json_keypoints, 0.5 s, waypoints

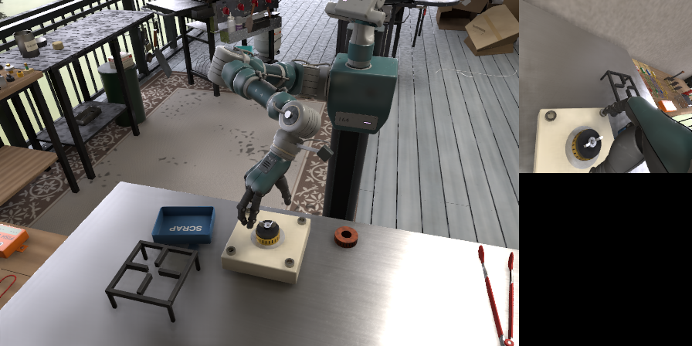R 632 -112 134, 0 1 -100, 79 -61 0, 96, tips 15 -12 123, 24 103 125, 7 106 125, -10 40 66, -22 39 60. Base. Camera 1265 81 736, -76 -25 -60, -29 96 -3
{"arm": {"points": [631.2, -113.3, 253.9, 585.7, -77.0, 134.0, 677.8, -147.6, 133.8], "thumb": [15.3, -12.1, 122.8], "index": [23.8, 102.6, 125.3], "middle": [6.6, 106.1, 125.2], "ring": [-9.9, 40.1, 65.8], "little": [-21.7, 38.8, 59.7]}, "base": [0.0, 0.0, 0.000]}

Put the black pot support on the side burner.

{"arm": {"points": [640.2, -140.1, 268.5, 611.7, -103.2, 147.8, 683.7, -168.0, 149.8], "thumb": [14.9, 0.4, 124.2], "index": [23.7, 92.1, 125.5], "middle": [6.6, 91.8, 125.2], "ring": [-9.9, 40.3, 65.6], "little": [-21.3, 38.8, 59.0]}}
